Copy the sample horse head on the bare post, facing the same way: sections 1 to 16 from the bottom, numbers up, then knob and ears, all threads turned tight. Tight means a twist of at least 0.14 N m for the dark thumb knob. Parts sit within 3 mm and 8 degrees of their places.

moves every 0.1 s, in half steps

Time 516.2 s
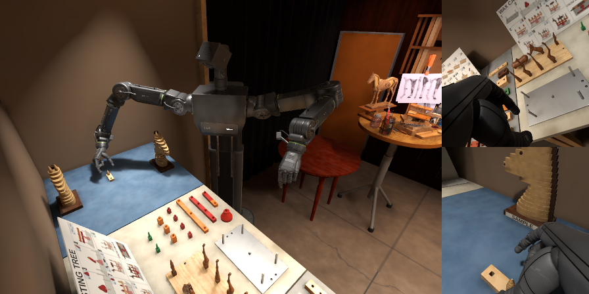C531 R339685511545585474450499413040t513504604i513575605m506537562r492534556l483533550e372590553 L553635414500600499554501584015t513480604i512441605m505464562r492466555l482467550e614579490

R504494500524424560500t500513500i500489500
R506494499516422563500t500513500i500487500
R507496501509424561500t500501500i500498500
R507500501503434553500t501505499i501494499m500500499r500500498l500500499
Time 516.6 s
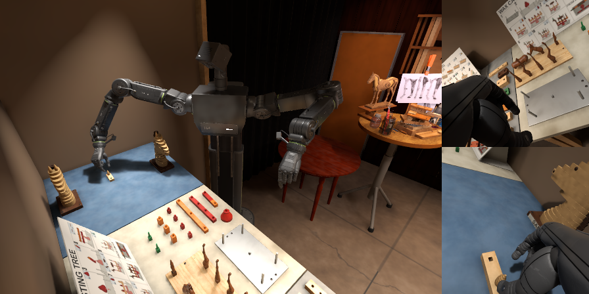C531 R339685511518598498492499400020t512517605i512562605m506537562r492534556l483533550e373585551 L553635414500600499554500584015t513480604i512441605m505464562r492466555l482467550e614579490

R505502502500450541500t500501500i500496500m500500501r500500499l499500500
R503504503500468526500t500503500r499500500l500500501
Rt500503500r500500501l500500501
Rt500504499i500496499m500500499l501500500
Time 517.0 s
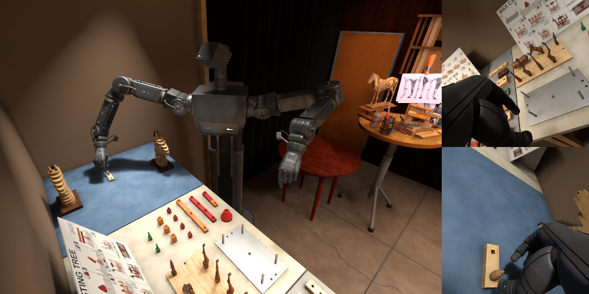C531 R338685512500600500515500401017t513519604i513559605m506537563r491534555l482533550e373583552 L553635414500600499554501584015t513480604i512441605m505464562r492466555l482467550e614579490

Rt500501500i500499500m499500500
Rt500501500i500497500
Rt500505499i501494499m500500498r500500498l500500498
R503508503t500501500i500499500m500499500r499500500l499500500
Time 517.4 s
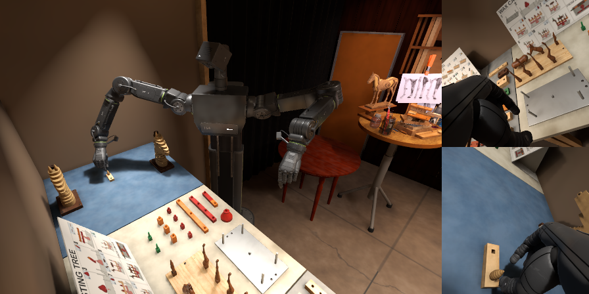C531 R338685512500600500515500401010t513523604i513554605m505537561r492534555l482533549e373583552 L553635414500600499554500584015t513480604i512441605m505464562r492466555l482467550e614579490

R503524503i500503500m500500501r500500501l500500501
R503540503m500500501r500500501l500500501
R503548501t500498501
R501542502
